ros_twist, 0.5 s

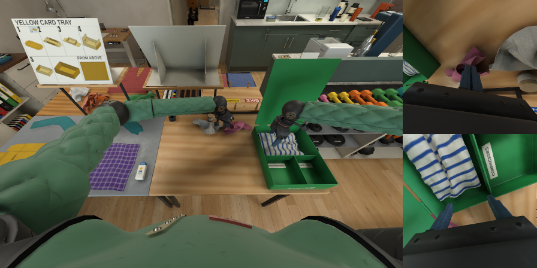R 579 -404 152, 0 0 -100, -98 18 0, 79. L 729 -173 92, 8 -36 -93, 67 71 -22, 2. Base. Head 0 52. Camera 139 -6 762, 61 0 -79, 0 -100 0

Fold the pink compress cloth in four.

right_twist: {linear: {x: 0.000, y: 0.000, z: 0.000}, angular: {x: 0.00, y: 0.00, z: 0.00}}
right_gripper: {position: 0.079}
left_twist: {linear: {x: -0.108, y: 0.063, z: 0.109}, angular: {x: -0.03, y: -0.19, z: -0.39}}
left_gripper: {position: 0.004}
cmd_vel: {linear: {x: 0.000, y: 0.000}, angular: {z: 0.000}}
head: {pan: 0.00, tilt: 0.00}
